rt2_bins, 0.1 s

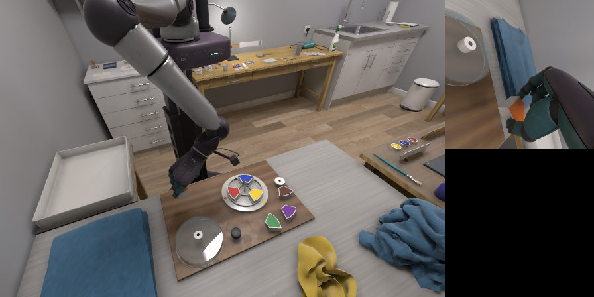R 413 -196 120, -29 -33 -90, 55 -82 13, 22, tips 15 21 124, 15 71 125, 6 45 64, -10 41 57, -22 41 52. Base. Camera 849 -267 638, -68 36 -64, 50 87 -3

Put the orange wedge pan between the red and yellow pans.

0 130 133 129 126 127 152 237 128 128 128 128 128 128 128 128 128 127 129 128 128 129 127 128 128 128
